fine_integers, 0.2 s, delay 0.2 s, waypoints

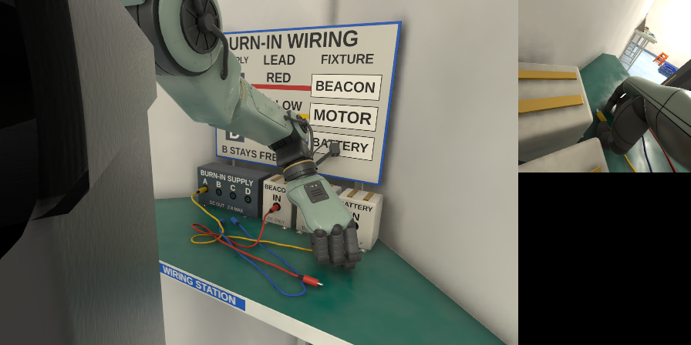R 316 -412 -2, 2 -20 -98, -100 -5 -1, 14, tips 22 33 128, 23 80 131, 8 52 90, -14 48 80. Base. Camera -172 -136 327, 93 -24 -28, -24 -97 2
31589,-41214,-179,21727,-20755,2346,1361,2190,3332,12825,2301,7968,13057,834,5237,8971,-1359,4823,7952,0,0,0

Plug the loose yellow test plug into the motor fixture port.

31363,-41126,-295,21754,-20756,2123,1363,2187,3328,12831,2241,7967,13044,833,5237,8979,-1361,4819,7920,-1,0,1
